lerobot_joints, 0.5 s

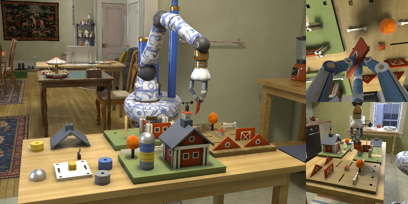R joints -25 25 12 93 -5 63 -36, 453 270 176, 0 1 -100, 27 96 1, 4, tips 0 -9 147, 7 7 149, -7 7 149. Torso joints 512. Base. Camera 2021 96 488, -98 -3 -21, -3 100 2
{"j1.pos": -25.4, "j2.pos": 24.6, "j3.pos": 11.6, "j4.pos": 93.0, "j5.pos": -4.9, "j6.pos": 62.8, "j7.pos": -36.0, "grip.pos": 3, "thumb_x.pos": 0.0, "thumb_y.pos": -9.4, "thumb_z.pos": 147.1, "index_x.pos": 7.2, "index_y.pos": 7.2, "index_z.pos": 148.7, "middle_x.pos": -7.0, "middle_y.pos": 7.3, "middle_z.pos": 148.6, "t1.pos": 511.8, "forward.pos": 0.0, "left.pos": 0.0, "turn_left.pos": 0.0}

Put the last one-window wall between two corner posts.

{"j1.pos": -13.2, "j2.pos": 20.1, "j3.pos": 14.2, "j4.pos": 100.1, "j5.pos": -5.4, "j6.pos": 60.4, "j7.pos": -67.4, "grip.pos": 0, "thumb_x.pos": 0.0, "thumb_y.pos": 9.1, "thumb_z.pos": 136.1, "index_x.pos": 3.9, "index_y.pos": -2.8, "index_z.pos": 145.2, "middle_x.pos": -3.6, "middle_y.pos": -2.9, "middle_z.pos": 144.8, "t1.pos": 511.8, "forward.pos": 0.0, "left.pos": 0.0, "turn_left.pos": 0.0}
